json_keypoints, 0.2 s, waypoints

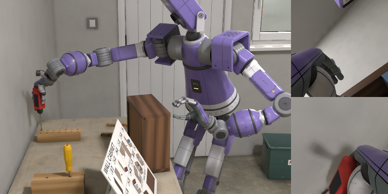R 553 -586 204, 23 -11 -97, -26 -96 5, 32, tips -4 22 121, 21 65 124, 5 73 126, -15 68 122. L 357 103 252, 82 -58 0, 3 3 -100, 34, tips 15 -22 124, 21 -71 126, 4 -71 126, -12 -72 122. Base. Camera 1644 1007 791, -74 -61 -29, -64 77 -1
{"right": {"points": [525.1, -573.0, 319.7, 560.0, -560.8, 202.6, 546.4, -611.3, 204.9], "thumb": [-4.5, 21.6, 120.8], "index": [21.3, 64.8, 124.2], "middle": [5.1, 73.2, 126.1], "ring": [-14.5, 67.7, 121.7]}, "left": {"points": [258.8, 172.3, 251.8, 357.5, 103.9, 225.0, 356.1, 102.2, 279.3], "thumb": [14.8, -21.9, 124.2], "index": [21.1, -71.3, 125.5], "middle": [4.2, -71.1, 125.6], "ring": [-12.4, -71.9, 121.9]}, "base": [0.0, 0.0, 0.000]}

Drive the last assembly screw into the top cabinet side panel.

{"right": {"points": [526.7, -571.4, 315.8, 559.1, -566.2, 198.8, 549.3, -602.6, 200.6], "thumb": [8.8, 69.6, 100.8], "index": [19.9, 40.2, 113.4], "middle": [4.7, 54.0, 118.6], "ring": [-11.3, 58.8, 119.9]}, "left": {"points": [259.2, 171.9, 251.8, 358.0, 103.5, 225.1, 356.6, 101.8, 279.2], "thumb": [15.0, -22.1, 124.0], "index": [21.3, -71.6, 125.6], "middle": [4.2, -71.2, 125.6], "ring": [-12.8, -72.2, 121.6]}, "base": [-0.2, 0.0, 0.000]}
